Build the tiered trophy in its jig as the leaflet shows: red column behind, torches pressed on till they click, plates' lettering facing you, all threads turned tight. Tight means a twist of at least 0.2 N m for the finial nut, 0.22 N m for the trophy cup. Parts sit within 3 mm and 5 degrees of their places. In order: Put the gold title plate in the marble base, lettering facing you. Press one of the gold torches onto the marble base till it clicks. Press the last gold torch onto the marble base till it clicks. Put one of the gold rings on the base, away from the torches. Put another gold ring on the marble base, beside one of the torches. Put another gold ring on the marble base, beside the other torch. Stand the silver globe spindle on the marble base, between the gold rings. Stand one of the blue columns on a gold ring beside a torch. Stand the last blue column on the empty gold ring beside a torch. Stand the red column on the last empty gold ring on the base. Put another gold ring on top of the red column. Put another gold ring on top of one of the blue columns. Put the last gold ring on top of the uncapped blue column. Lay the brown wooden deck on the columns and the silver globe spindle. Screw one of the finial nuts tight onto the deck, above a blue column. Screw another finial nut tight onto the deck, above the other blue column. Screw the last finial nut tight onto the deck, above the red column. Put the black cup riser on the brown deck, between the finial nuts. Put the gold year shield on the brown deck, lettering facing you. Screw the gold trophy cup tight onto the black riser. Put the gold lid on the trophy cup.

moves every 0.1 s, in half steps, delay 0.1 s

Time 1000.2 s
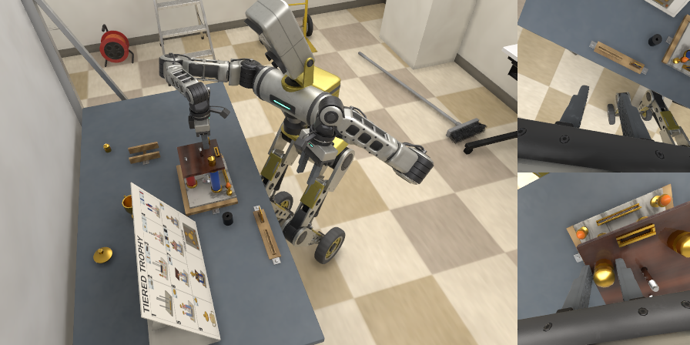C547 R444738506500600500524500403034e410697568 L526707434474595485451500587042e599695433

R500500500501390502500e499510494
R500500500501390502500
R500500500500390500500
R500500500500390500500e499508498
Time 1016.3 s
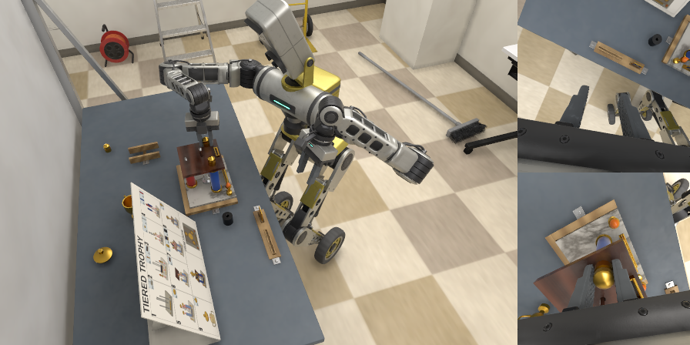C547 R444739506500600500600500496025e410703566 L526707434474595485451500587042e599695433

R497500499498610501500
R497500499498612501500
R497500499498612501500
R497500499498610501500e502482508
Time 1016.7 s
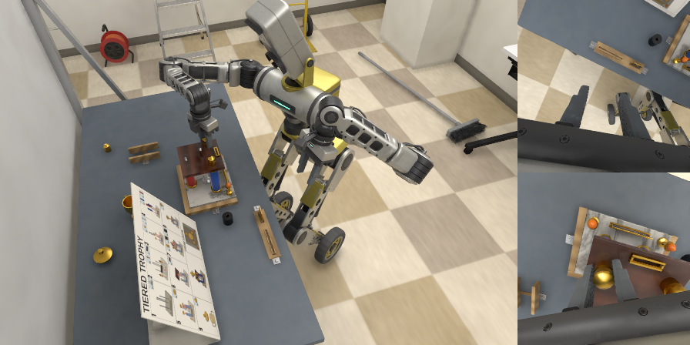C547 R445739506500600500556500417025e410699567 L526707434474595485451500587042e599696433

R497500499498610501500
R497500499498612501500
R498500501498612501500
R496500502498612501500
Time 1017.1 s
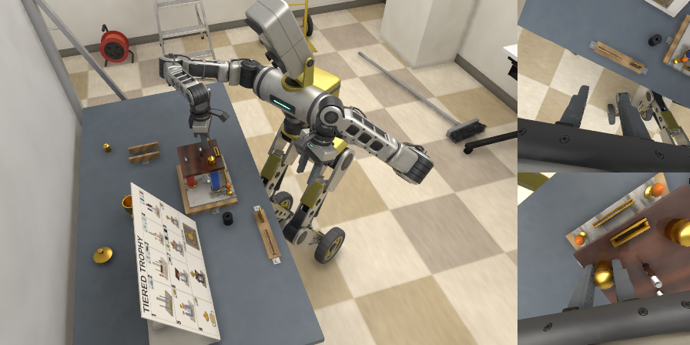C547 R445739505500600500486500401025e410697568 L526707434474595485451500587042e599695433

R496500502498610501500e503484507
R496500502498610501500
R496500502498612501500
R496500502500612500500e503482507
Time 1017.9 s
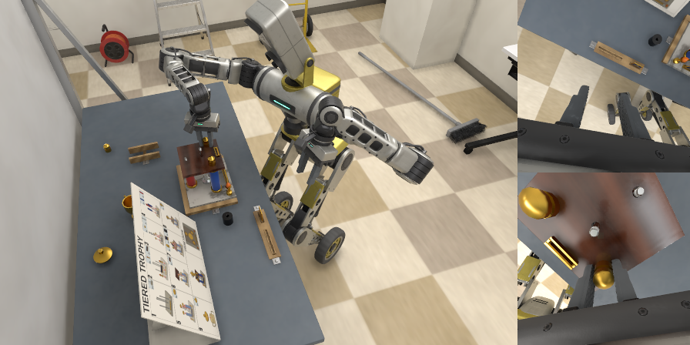C547 R444739505500600500406500534025e411690570 L526707434474595485451500587042e599695433

R499500503500610500500e506482504
R499500503500610500500
R499500503500610500500
R501500502500610500500
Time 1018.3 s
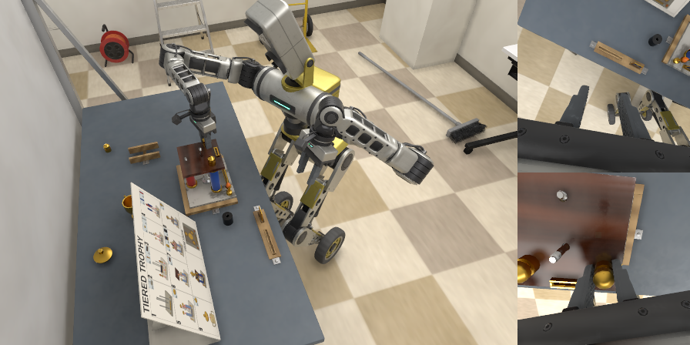C547 R444739505500600500462500593025e412687570 L526707434474595485451500587042e599696433

R501500502500612500500e505480506
R500500500500610500500
R500500500500608500500
R500500500498602501500
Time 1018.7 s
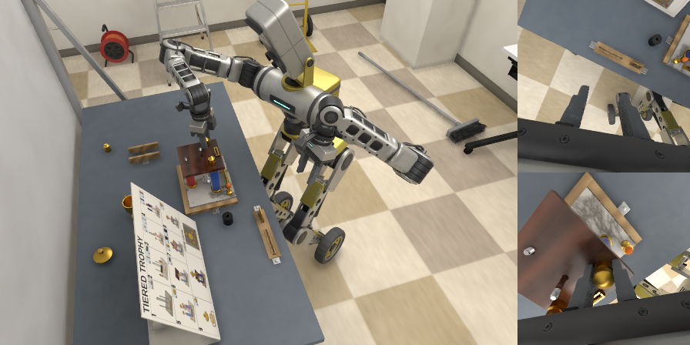C547 R444739506500600500534500594025e413684571 L526707434474595485451500587042e599695433

R500500500498568501500
R500500500498528501500
hold
hold
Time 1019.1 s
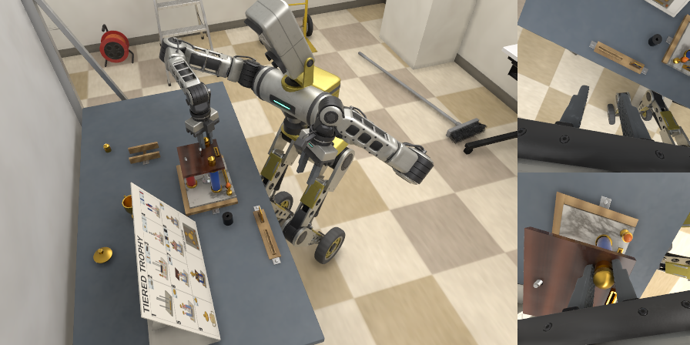C547 R444739506500600500569500573025e414683571 L526707434474595485451500587042e599695433

R500500500498500501510
R500500500498500501509
R500500500500496500500
R500500500500464500500e500500500
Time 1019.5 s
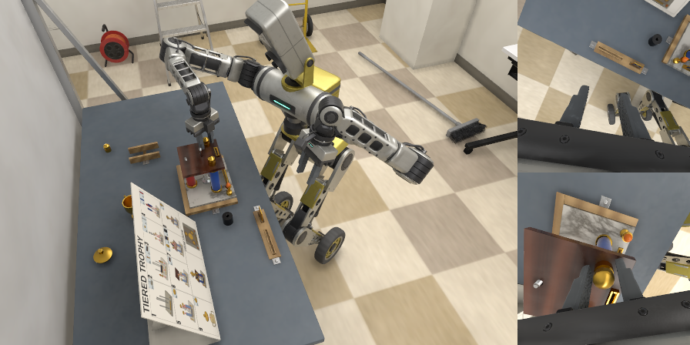C547 R444739506500600500569500573034e414683571 L526707434474595485451500587042e599695433

R500500500500424500500
R500500500500400500500
R499500498500392500500
R500500500500390500500
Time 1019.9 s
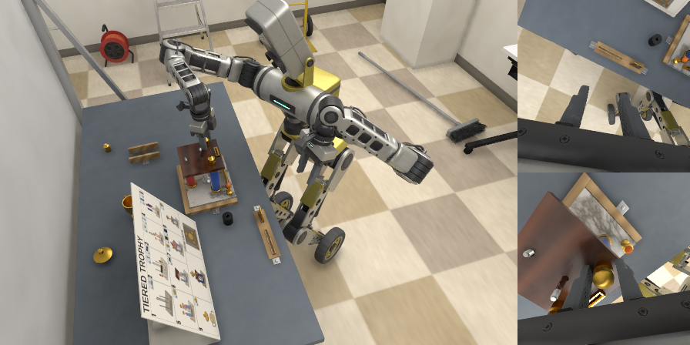C547 R444739506500600500517500599034e413684571 L526707434474595485451500587042e599695433

R498500501500390500500e497510499
R500500500500390500500
R500500500500390500500
R500500500501390502500
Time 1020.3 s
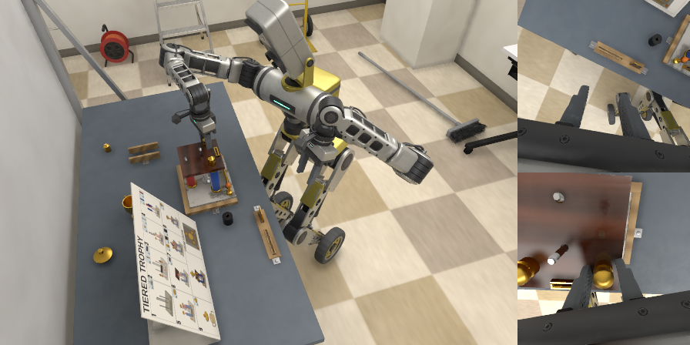C547 R444739506500600500430500572034e412689570 L526707434474595485451500587042e599695433

R500500500500390500500
R500500500500388500500e496512497
R500502500500390500500
R500500500500390500500
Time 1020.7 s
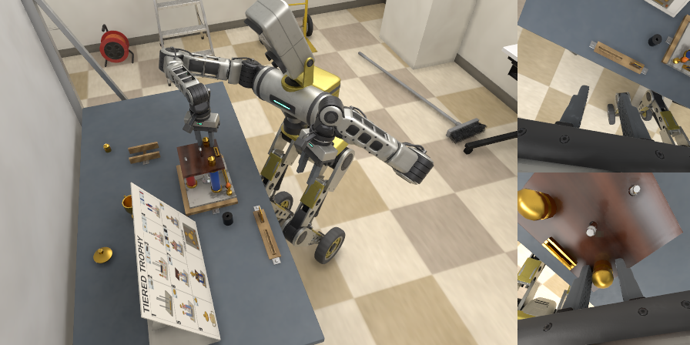C547 R444739506500600500400500507034e411691569 L526707434474595485451500587042e599695433

R500500500500390500500
R500500500500390500500e499508498
R500500500500390500500
R500500500500390500500
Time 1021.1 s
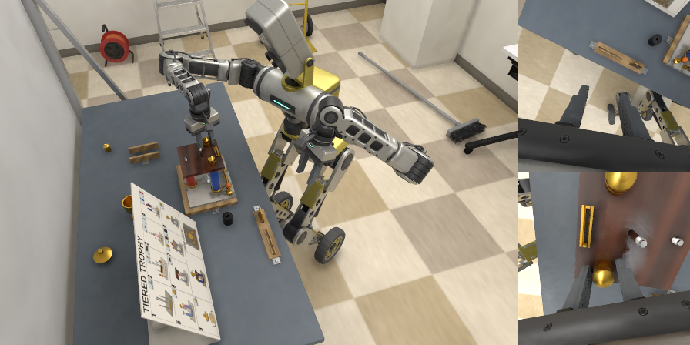C547 R444739506500600500428500431034e411694569 L526707434474595485451500587042e599695433

R500500500501390502500
R500500500501388502500
R500500500500388500500e500508496
R500502500502390499500
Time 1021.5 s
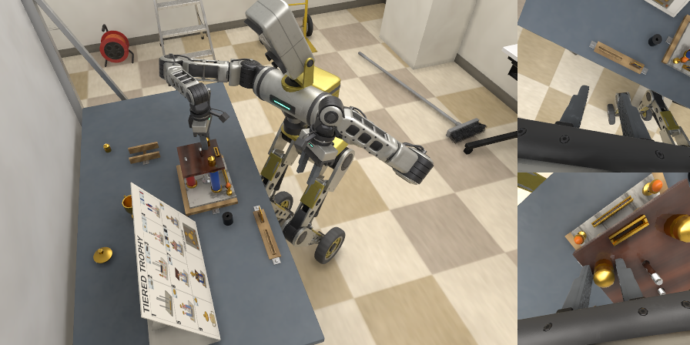C547 R444739506499600500504500400034e410697568 L526707434474595485451500587042e599695433

R500500500500390500500
R500500500500390500500
R500500500500390500500e499508498
R500500500501390502500
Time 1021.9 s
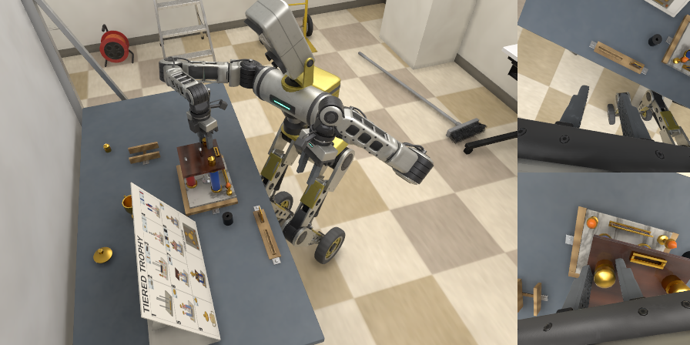C547 R444739506500600499577500436034e410700567 L526707434474595485451500587042e599695433

R500500500501390502500
R500500500502392499500
R500500500500398500500
R500500500500432500500e500500500
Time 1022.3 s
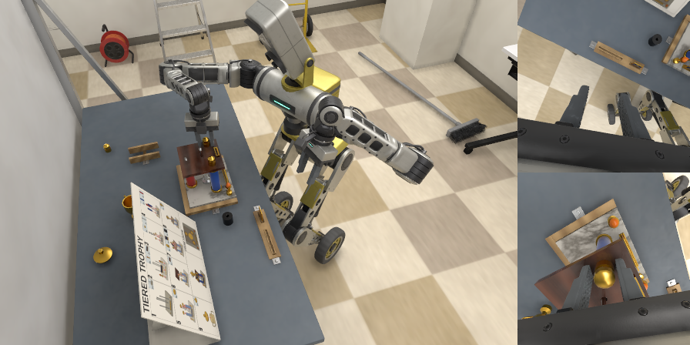C547 R444739506500600500599500512034e410702566 L526707434474595485451500587042e599695433

R500500500500474500500
hold
R500500500501500502466
R500500500
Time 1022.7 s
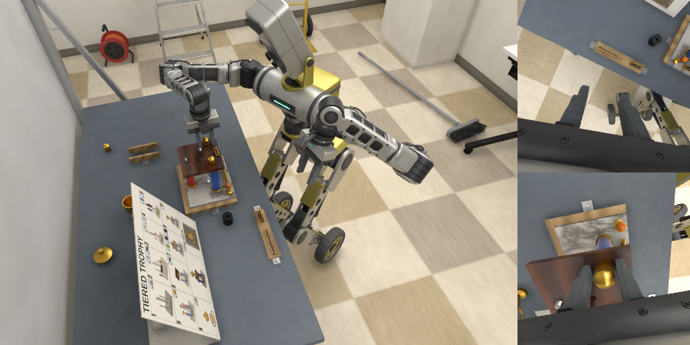C547 R444739506500600500595500533034e409703566 L526707434474595485451500587042e599695433

hold
hold
R500500500500502500500
R500500500500518500500
R500500500500542500500
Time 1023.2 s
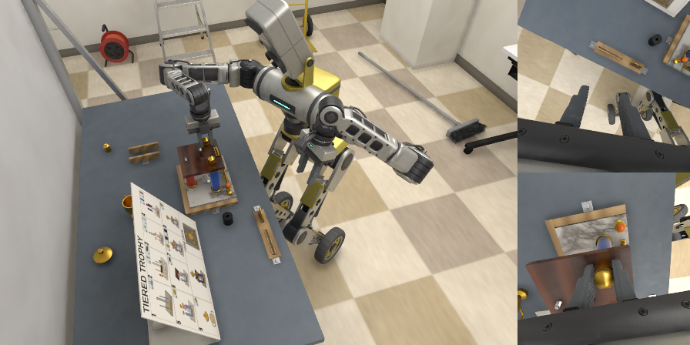C547 R444739506500600500595500531024e410702566 L526707434474595485451500587042e599695433

R500500500500570500500
R500500500498594501500
R499500498498604501500
R499500498500608500500e501484506
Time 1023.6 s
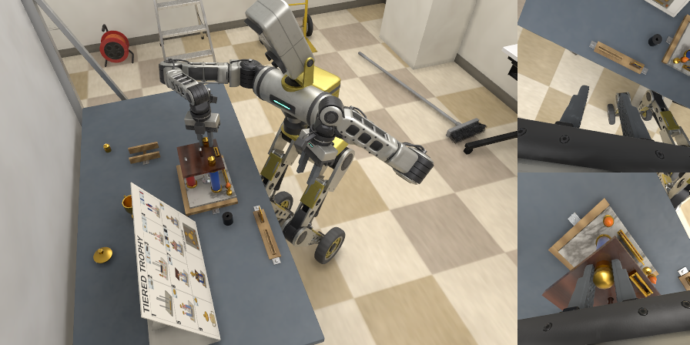C547 R444739506500600500593500464024e410701566 L526707434474595485451500587042e599695433

R497500499500608500500
R497500499498608501500
R497500499498608501500
R498500501498608501500
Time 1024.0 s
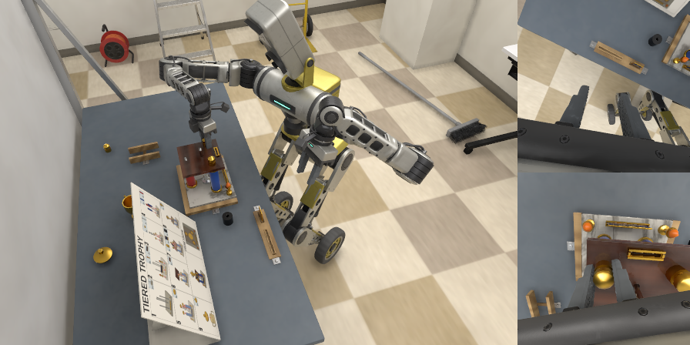C547 R444739506500600500547500412024e410699567 L526707434474595485451500587042e599695433

R498500501498608501500e502484508
R498500501498608501500
R498500501498610501500
R498500501498608501500
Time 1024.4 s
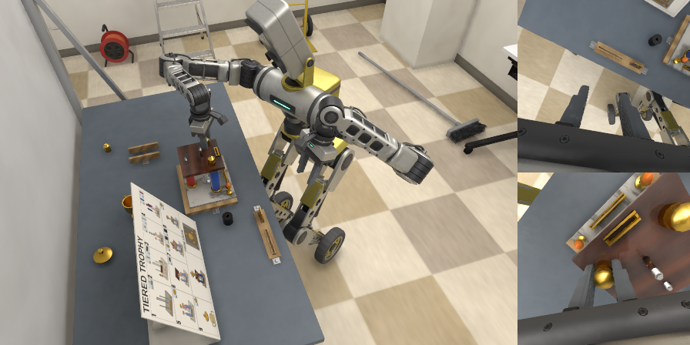C547 R444739505500600500458500409024e410696568 L526707434474595485451500587042e599695433

R498500501498608501500
R498500501498608501500e503482510
R498500501498608501500
R498500501498608501500
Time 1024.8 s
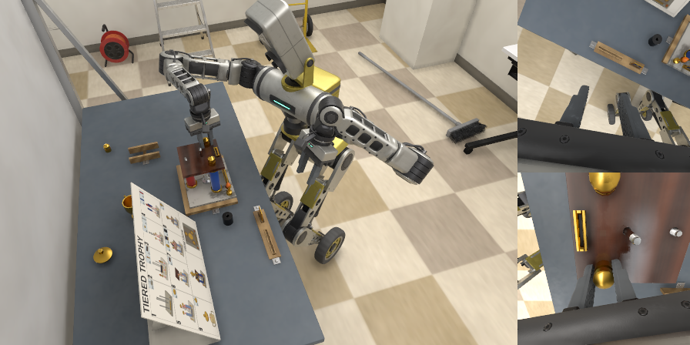C547 R444739505500600500409500459024e411693568 L526707434474595485451500587042e599695433

R498500501498608501500
R499500503498608501500
R499500503500608500500e505482506
R499500503500608500500
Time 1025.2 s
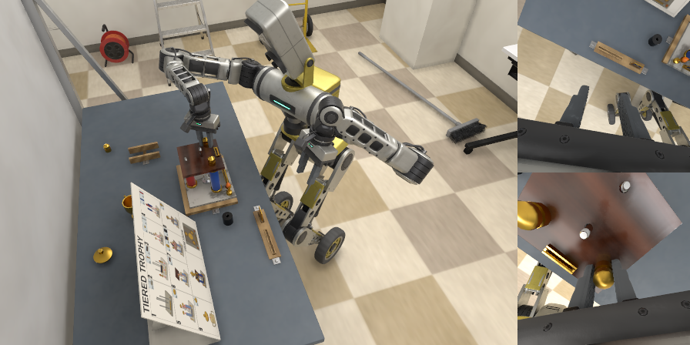C547 R444739505500600499408500538024e411691570 L526707434474595485451500587042e599695433

R499500503500610500500
R499500503500610500500
R499502503500612500500e507480501
R500502500500610500500
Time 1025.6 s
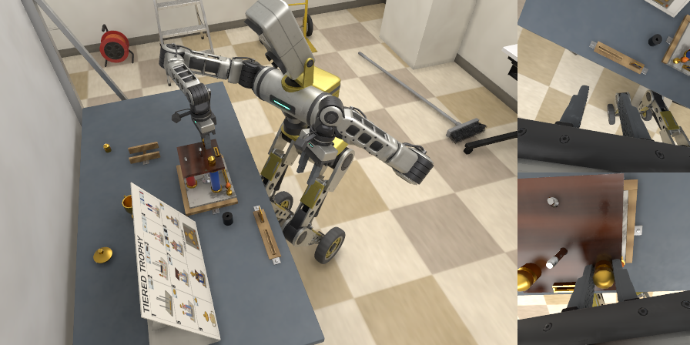C547 R444739505499600499464500593026e412688570 L526707434474595485451500587042e598696433

R501502502499592498500
R500502500499570498500
R500502500500542500500
R500500500500518500500
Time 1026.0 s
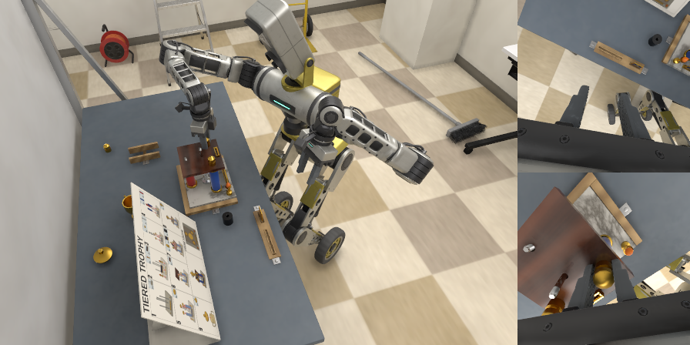C547 R444739506499600500523500597025e413685571 L526707434474595485451500587042e599695433

hold
hold
R500500500500502500512
hold
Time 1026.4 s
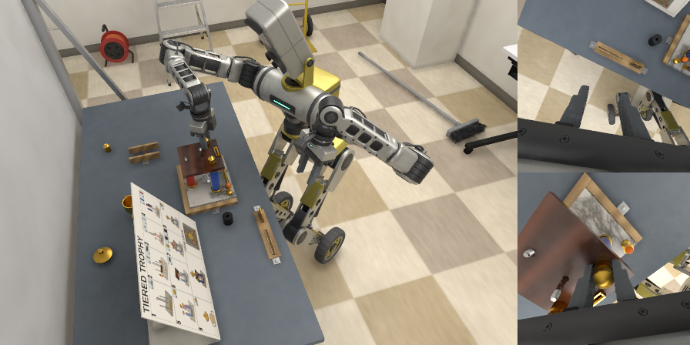C547 R444739505499600500527500596026e413685571 L526707434474595485451500587042e599695433

hold
hold
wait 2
R500476500
R496452502
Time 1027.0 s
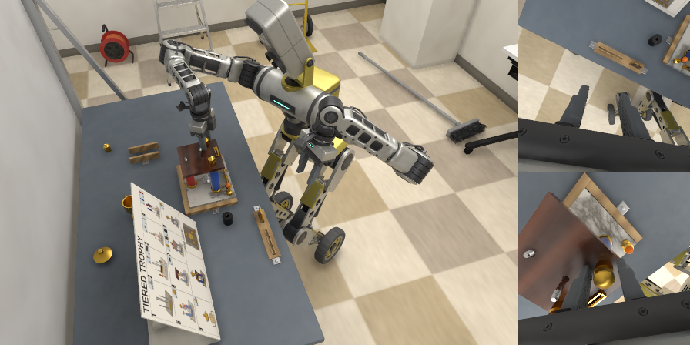C547 R444739506499600500527500596036e413685571 L526707434474595485451500587042e599695433

R479444508501498502500
R456456515503500505511
R427486524503500510500
R406518530503498512500
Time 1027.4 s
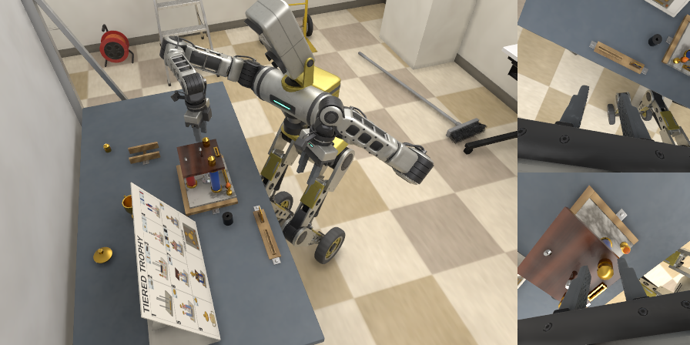C547 R437728508496600501527500596047e414683576 L526707434474595485451500587042e599695433

R396532532503498512500e494524547
R396532532504500513500
R398530533503500516500
R397534534502500514500
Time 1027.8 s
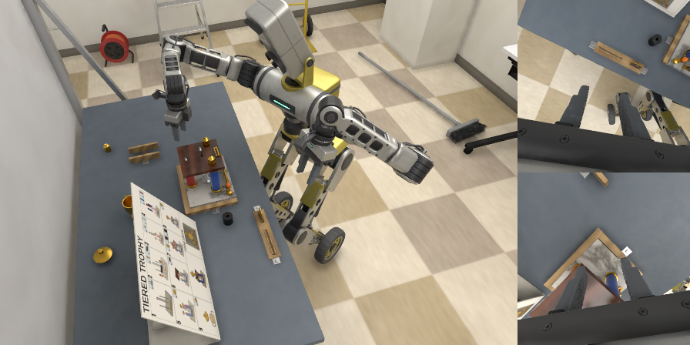C547 R418734514489599503526500596047e413687583 L526707434474595485451500587042e599695433

R396532532504498513500
R396532532504498513500
R396532532503500516500
R396532532503500516500
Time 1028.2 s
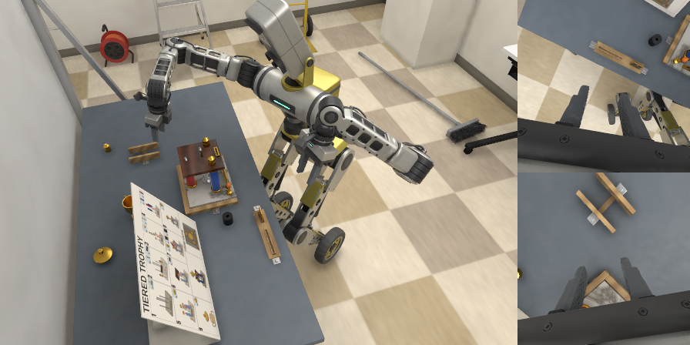C547 R395741521479598506525500597047e413693590 L526707434474595485451500587042e599695433

R396530532502498514500e501510511
R396530532502498514500
R395530531502500514500
R397532530502500514500
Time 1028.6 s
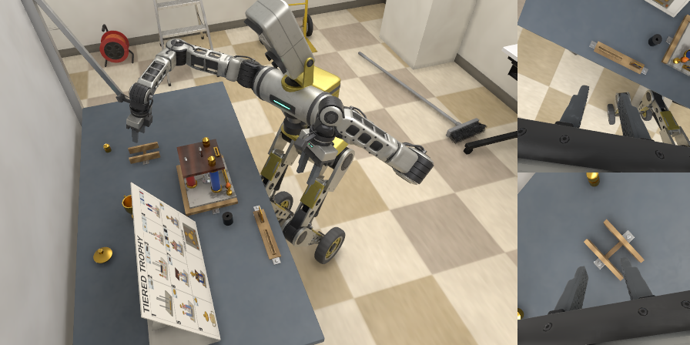C547 R370748530468594508525500597047e412697593 L526707434474595485451500587042e599695433

R397530530503498516500
R396530532503498516500
R395530531502498514500
R400530528502498514500
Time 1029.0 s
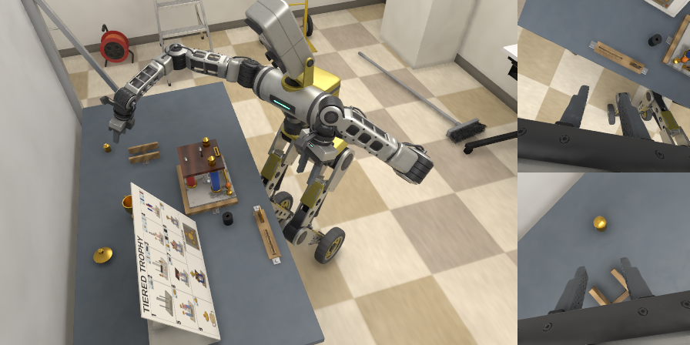C547 R350754537460591510524500597047e411700591 L526707434474595485451500587042e599695433

R417532522502498513500
R441534515501500511500
R468528507e496510482
R487522500e500502491
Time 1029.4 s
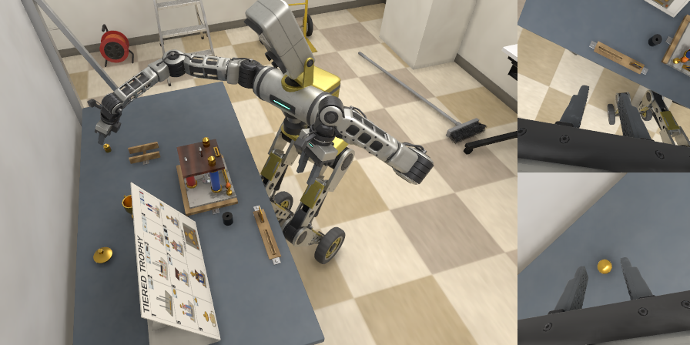C547 R332762542453587512524500597047e410704585 L526707434474595485451500587042e599695433

hold
hold
R499500498
hold
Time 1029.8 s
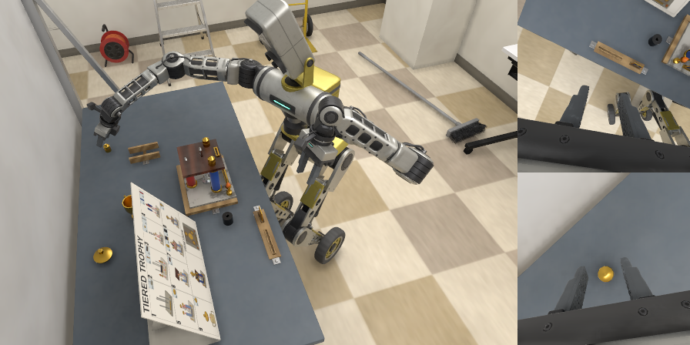C547 R330765543451587512524500597047e410704584 L526707434474595485451500587042e599695433

hold
R501518497500498500500
R503534496
R502542499
R500540500
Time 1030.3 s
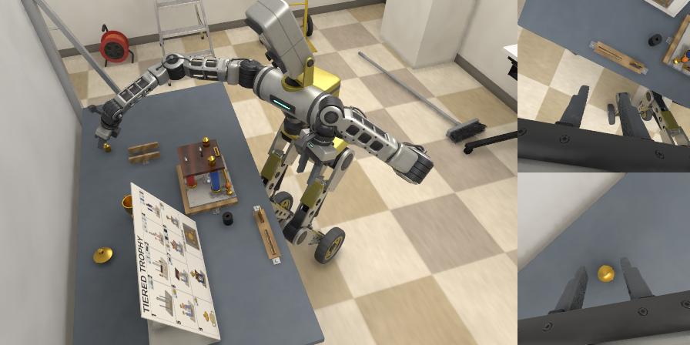C547 R330768542451587511523500597047e409706583 L526707434474595485451500587042e599695433

R500532500
R500520500
R500510500
hold
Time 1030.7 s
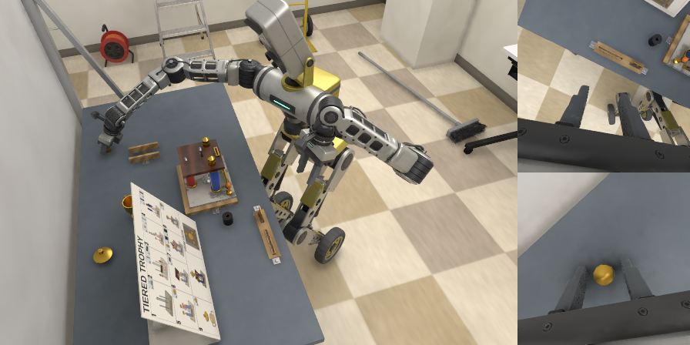C547 R330775542451587511523500597047e409708582 L526707434474595485451500587042e599695433

hold
R500500500500500500460
R500500500500500500460
R500500500500500500468
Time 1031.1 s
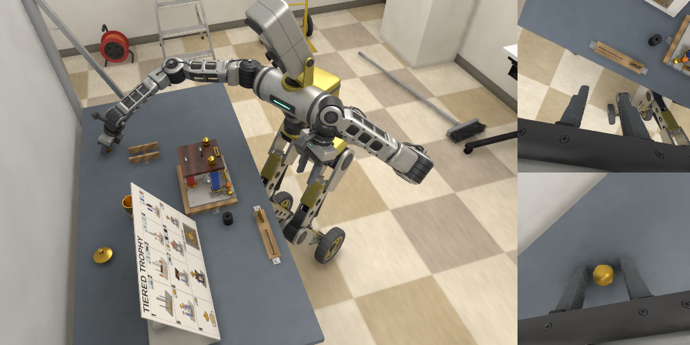C547 R330776542451587511523500597032e409709582 L526707434474595485451500587042e599695433

hold
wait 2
R500476500
R505450497
R524434486
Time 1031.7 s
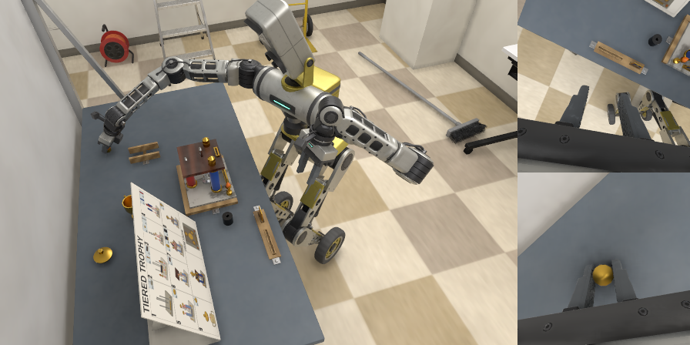C547 R330774542451587511523500597024e409708582 L526707434474595485451500587042e599695433

R543430475
R563434465
R574440460
R579444456e505470506
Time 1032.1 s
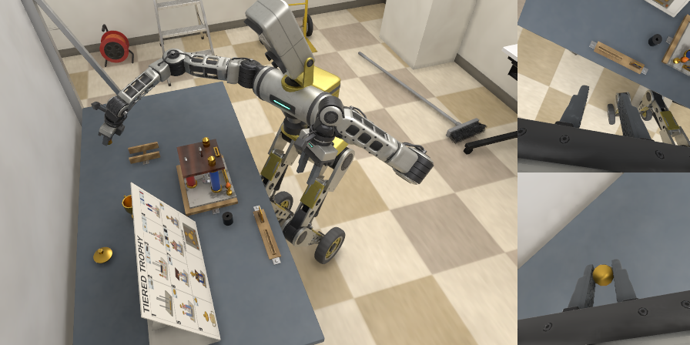C547 R341758536451586511523501597024e411701588 L526707434474595485451500587042e599695433

R579444456e505466496
R581444457
R581446457
R582448454
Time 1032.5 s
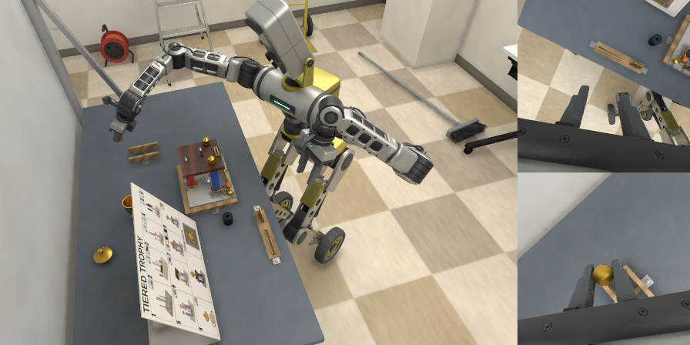C547 R356747527451586511523501597024e412696588 L526707434474595485451500587042e598696433

R583452451
R585456450
R588462451
R589470450
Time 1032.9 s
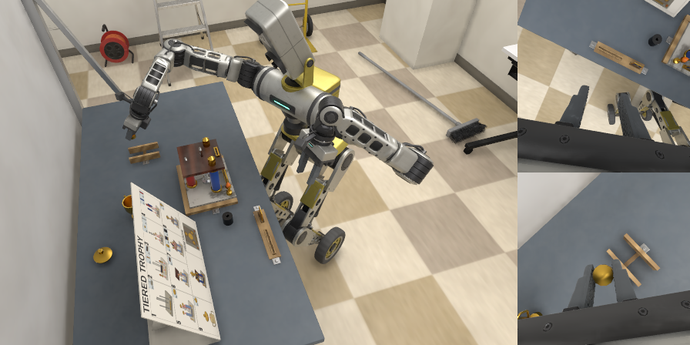C547 R377735516451586511523501597024e412689580 L526707434474595485451500587042e598696433

R591480450e507470450
R591488450e510470442
R592496447
R592498447
